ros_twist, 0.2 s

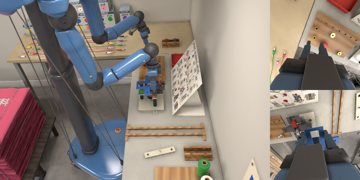R 412 -72 235, 0 0 -100, 1 -100 0, 60. L 354 449 156, 16 5 -99, 26 -96 0, 32. Base. Camera 453 -1087 1175, -10 71 -69, 99 6 -9

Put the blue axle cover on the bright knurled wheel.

right_twist: {linear: {x: 0.075, y: 0.216, z: -0.010}, angular: {x: 0.00, y: 0.00, z: 0.00}}
right_gripper: {position: 0.049}
left_twist: {linear: {x: 0.000, y: 0.000, z: 0.000}, angular: {x: 0.00, y: 0.00, z: 0.00}}
left_gripper: {position: 0.032}
cmd_vel: {linear: {x: 0.000, y: 0.000}, angular: {z: 0.00}}
